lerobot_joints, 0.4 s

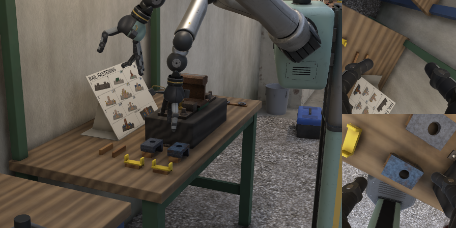R joints 111 3 -128 100 -47 10 -103, 500 18 145, 7 7 -99, 32 -95 -5, 89, tips 0 -54 145, 23 101 131, 0 53 147, -23 103 129. L joints 139 41 -124 104 -65 4 -18, 650 257 440, 57 2 -82, 80 20 56, 72, tips 0 46 145, 23 -102 130, 0 -44 147, -23 -102 129. Torso joints 731. Base. Camera 197 1828 752, 16 -94 -30, -99 -17 0
{"right_j1.pos": 111.4, "right_j2.pos": 3.4, "right_j3.pos": -127.6, "right_j4.pos": 100.1, "right_j5.pos": -47.1, "right_j6.pos": 10.4, "right_j7.pos": -102.9, "right_grip.pos": 71, "right_thumb_x.pos": 0.0, "right_thumb_y.pos": -54.4, "right_thumb_z.pos": 144.8, "right_index_x.pos": 23.0, "right_index_y.pos": 101.1, "right_index_z.pos": 130.6, "right_middle_x.pos": 0.0, "right_middle_y.pos": 52.7, "right_middle_z.pos": 147.0, "right_ring_x.pos": -23.0, "right_ring_y.pos": 102.7, "right_ring_z.pos": 128.9, "left_j1.pos": 139.3, "left_j2.pos": 41.3, "left_j3.pos": -124.4, "left_j4.pos": 104.4, "left_j5.pos": -64.6, "left_j6.pos": 3.9, "left_j7.pos": -17.7, "left_grip.pos": 57, "left_thumb_x.pos": 0.0, "left_thumb_y.pos": 45.9, "left_thumb_z.pos": 144.9, "left_index_x.pos": 23.0, "left_index_y.pos": -101.6, "left_index_z.pos": 130.1, "left_middle_x.pos": 0.0, "left_middle_y.pos": -43.6, "left_middle_z.pos": 146.5, "left_ring_x.pos": -23.0, "left_ring_y.pos": -102.4, "left_ring_z.pos": 129.3, "t1.pos": 731.0, "forward.pos": 0.0, "left.pos": 0.0, "turn_left.pos": 0.0}

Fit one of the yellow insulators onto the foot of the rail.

{"right_j1.pos": 110.7, "right_j2.pos": 4.1, "right_j3.pos": -128.7, "right_j4.pos": 101.2, "right_j5.pos": -39.6, "right_j6.pos": 7.5, "right_j7.pos": -118.2, "right_grip.pos": 71, "right_thumb_x.pos": 0.0, "right_thumb_y.pos": -55.5, "right_thumb_z.pos": 144.6, "right_index_x.pos": 23.0, "right_index_y.pos": 102.9, "right_index_z.pos": 129.3, "right_middle_x.pos": 0.0, "right_middle_y.pos": 53.0, "right_middle_z.pos": 146.9, "right_ring_x.pos": -23.0, "right_ring_y.pos": 102.8, "right_ring_z.pos": 128.9, "left_j1.pos": 139.4, "left_j2.pos": 41.3, "left_j3.pos": -124.3, "left_j4.pos": 104.3, "left_j5.pos": -64.7, "left_j6.pos": 4.1, "left_j7.pos": -17.7, "left_grip.pos": 57, "left_thumb_x.pos": 0.0, "left_thumb_y.pos": 45.2, "left_thumb_z.pos": 144.6, "left_index_x.pos": 23.0, "left_index_y.pos": -103.5, "left_index_z.pos": 129.1, "left_middle_x.pos": 0.0, "left_middle_y.pos": -44.0, "left_middle_z.pos": 146.5, "left_ring_x.pos": -23.0, "left_ring_y.pos": -102.6, "left_ring_z.pos": 129.7, "t1.pos": 729.5, "forward.pos": 0.1, "left.pos": -0.2, "turn_left.pos": 0.0}
